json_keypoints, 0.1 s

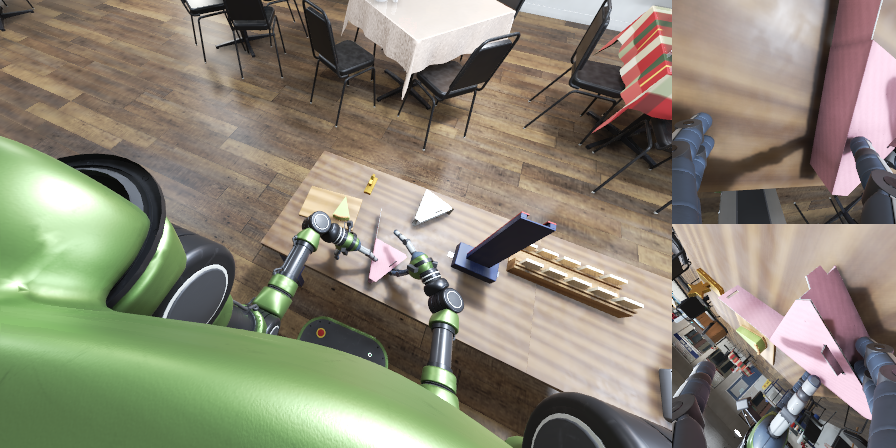R 467 -48 828, 38 72 -58, -69 -20 -69, 126, tips 0 -75 145, 12 74 147, -12 74 146. L 418 78 785, 4 -32 -95, 13 -94 33, 126, tips 0 73 146, 12 -74 147, -12 -74 147. Base. Camera 91 24 1655, 43 18 -88, 38 -93 0
{"right": {"points": [421.4, -134.1, 898.4, 517.0, -33.0, 879.1, 416.1, -62.5, 777.7], "thumb": [0.0, -74.9, 145.4], "index": [11.5, 73.8, 146.5], "middle": [-11.5, 74.2, 146.2]}, "left": {"points": [412.5, 117.2, 898.4, 427.3, 10.1, 808.7, 408.3, 146.9, 761.2], "thumb": [0.0, 73.0, 146.3], "index": [11.5, -74.3, 146.6], "middle": [-11.5, -74.1, 146.7]}, "base": [0.0, 0.0, 0.000]}

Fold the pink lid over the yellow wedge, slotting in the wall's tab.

{"right": {"points": [420.4, -134.5, 898.3, 516.3, -33.6, 879.4, 415.5, -62.5, 777.8], "index": [11.5, 74.3, 146.9], "middle": [-11.5, 69.5, 148.1]}, "left": {"points": [415.7, 89.1, 904.2, 431.0, -17.1, 813.4, 411.2, 120.1, 767.2], "thumb": [0.0, 72.1, 146.8], "index": [11.5, -73.5, 146.4], "middle": [-11.5, -74.3, 146.2]}, "base": [0.0, 0.1, 0.000]}
